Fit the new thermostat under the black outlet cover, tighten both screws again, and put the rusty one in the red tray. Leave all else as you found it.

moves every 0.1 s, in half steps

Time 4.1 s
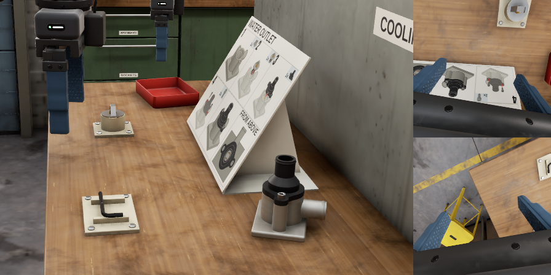C520 R460566443500600500498500600110e340501399 L479585610500600500498500600110e412546716

R497496503 L497498503
hold
R496496501
hold
L497496500
R496496501
R493496501 B501499501
L496498501
R494498500
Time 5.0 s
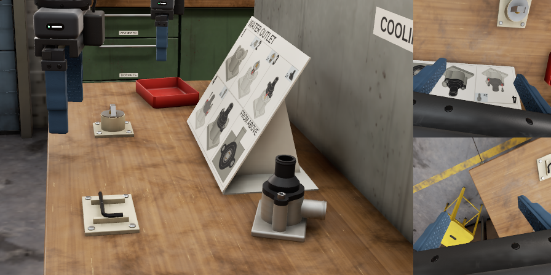C520 R460566443500600500497500600110e340501399 L479585609500600500498500600110e413545716

L496498501 B501500501
R491494502 L496496501
R491494502 L496498501 B502499502
R492496500500502500500 L494498500500502500500
R493498498 L496498498 B502499502
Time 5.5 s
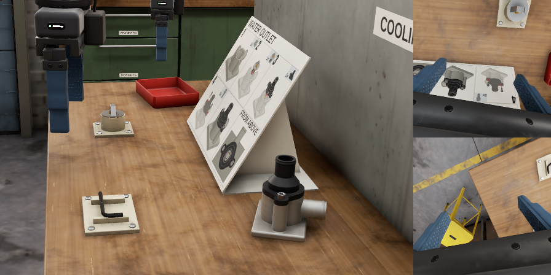C520 R460566443500600500497500600110e341502398 L479585610500600500497500600110e413546716

R490496498 L494498497
R489496499 L494496500 B502499502
R489496499 L494496500
R492496500 L494496500 B502499502
R492496500500502500500 L494498497500502500500 B502499502
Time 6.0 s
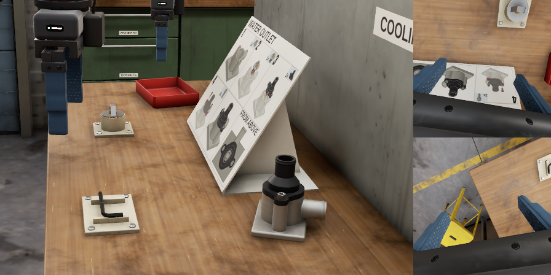C520 R460566443500600500497500600110e341503397 L479585610500600501497499600110e413545716

R489496499 L496498498 B502499502
R487496498 L494498497 B502499502
R487494498 L493496498 B503498503
R487496498 L493496498 B503498503
R487498498500502500500 L494498497500502500500 B502499503
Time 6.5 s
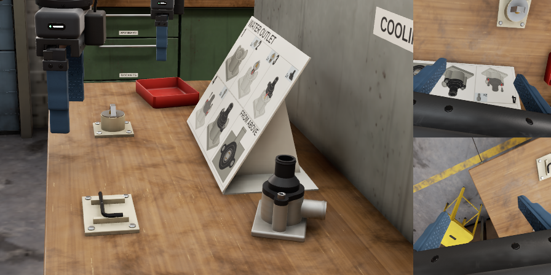C520 R460565443500600500497500600110e342505396 L479585610500600501497499600110e413545716

R486498499 L494498497 B502499502
R484494501 L492498500 B503498503
R485494498 L493498498 B503498503
R487496495500502500500 L494498497499502499500 B503498503
R486496497 L493498495 B503499503
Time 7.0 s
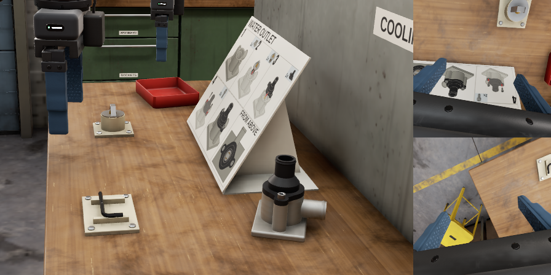C520 R460566443500600500498500600110e342507393 L479585609500600500498500600110e413546716

R485496498 L492496497 B503499503
R483496499 L493498498 B503498503
R485496498499502499500 L492496497500502500500 B504498503
R483498496 L493498495 B504498504
R486496497499502501500 L493498495 B503498504
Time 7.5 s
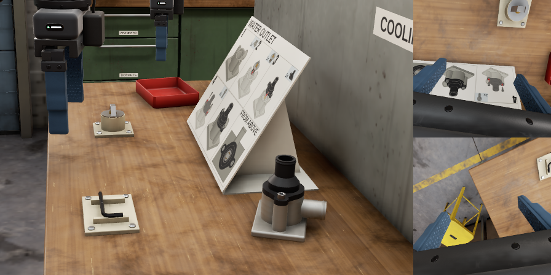C520 R460566443501600500498500600110e343509391 L480585609500600500498500600110e414546717

R483496496 L492498497500502500500 B503498504
R482494498500502500500 L490496495 B504498503
R482496498 L492496497 B504498503
R483498496 L493498495500502500500 B504498504
R483498496500502500500 L493498495 B504498504
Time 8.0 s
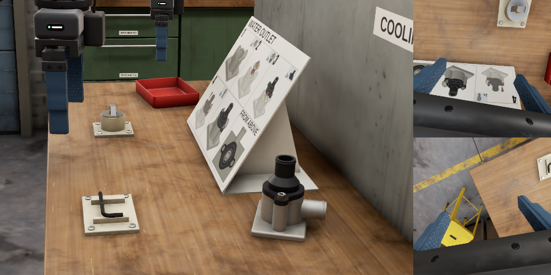C520 R460566443500600500497500600110e344512389 L479585610500600501498499600110e414545717

R482494498 L492498494 B504498504
R480494496500502500500 L490498495 B504498504
R480496496 L490496495500502500500 B504498504
R482498495500502500500 L492496497 B504498504
R480498496 L493498495500502500500 B504498504
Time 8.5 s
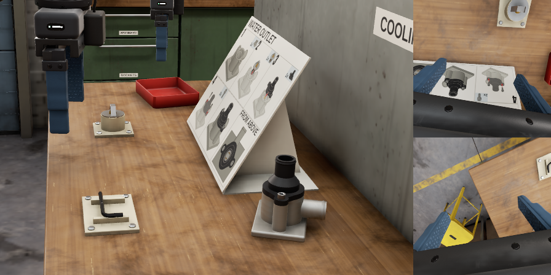C520 R460566443500600500498500600110e346517387 L479585609500600501498499600110e415545717

R480496496 L492498497 B504498504
R480496496500502500500 L490498495500502500500 B504498504
R480496496 L490496495 B504497505
R480496496499502501500 L492498494500502500500 B504497505
R482496495 L492498494 B504498504
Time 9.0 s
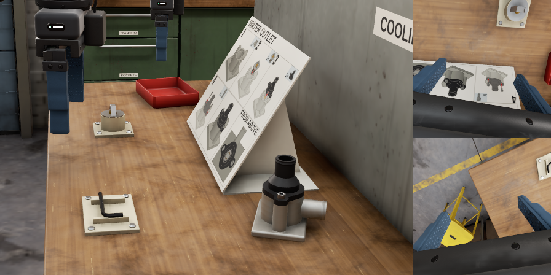C520 R460566443500600500497500600110e348521384 L479585610500600501497499600110e415545717

R480496496500502500500 L490498495499502501500 B504498504
R480496496 L492496497 B504498504
R479496495500502500500 L490496495499502499500 B505498504
R479496495 L492496494 B505497504
R479498495500502500500 L492498494500502500500 B504497505
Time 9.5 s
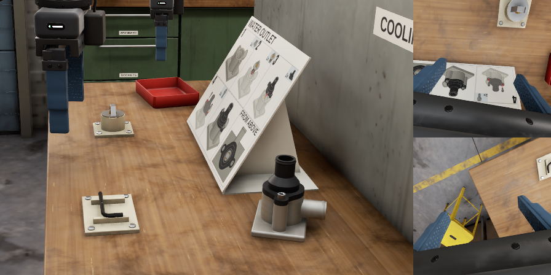C520 R460565443500600500497500600110e350527381 L480585610500600500498500600110e416546718

R479498495 L492498494 B504498505
R478496496500502500500 L490496495500502500500 B504498505
R479496495 L492498497 B504498504
R479496495499502501500 L490498495500502500500 B505498504
R479498495500502500500e502520496 L489498494 B505497504
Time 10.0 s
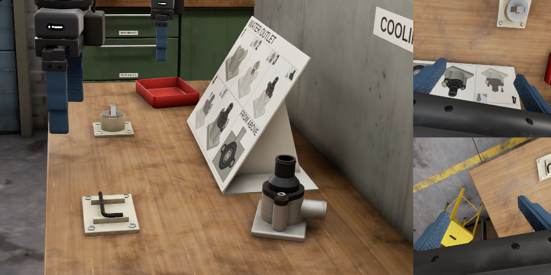C520 R460565443500600500497500600110e353534379 L479585610500600500497500600110e416546718

R479498495500502500500e500526494 L492498494500502500500 B504497505
R478498493500502500500e500528494 L490498492 B504498505
R476496495 L489496494500502500500 B504498504
R478496496 L492496497 B504498504
R479496495500502500500e497514497 L492498497500502500500 B504498505
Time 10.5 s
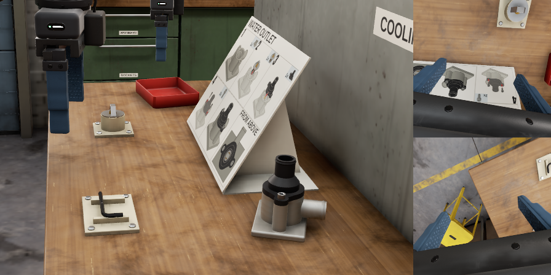C520 R460566443500600500497500600110e356542377 L479585610500600501497499600110e416545718

R479496495e499512499 L490498495 B505498504
R479498495499502501500e497512497 L492498494499502499500 B505497504
R480500493e497512497 L493498493 B504497504
R479498495500502500500e493504498 L492498494500502500500 B504498504
R478494496 L489496494 B504498504
